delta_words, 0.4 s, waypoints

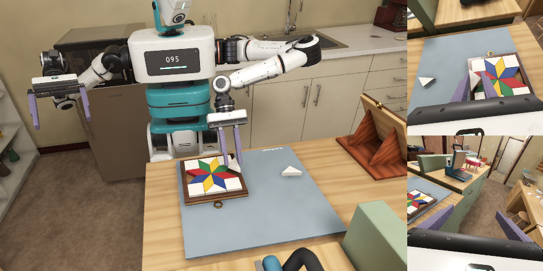R -444 399 691, 35 44 -83, -89 -11 -44, 128. L 65 587 688, 10 79 -61, -99 0 -16, 33. Base. Camera 669, -3 57 82, 100 6 0

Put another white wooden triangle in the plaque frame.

R right 0 L left 2 down 9 away 1 tipaway 0 close 6 B500500500
